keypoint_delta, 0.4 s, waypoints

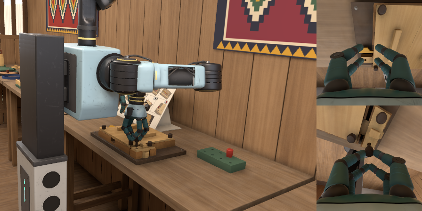R -70 407 1227, -2 100 -8, 86 -3 -51, 13, tips 18 -14 130, 19 15 131, -19 4 128, -19 -5 128. L -154 379 1573, 0 100 0, 59 0 -81, 25, tips 18 20 131, 19 -21 131, -19 -21 131, -19 21 131. Base. Camera 1313, 1 22 98, 100 -6 0

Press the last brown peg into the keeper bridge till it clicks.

R500510500512500495490501508t500522489i501464478m500472480r500528480 L500500500t500500500i500500500m500500500r500500500 B500500500
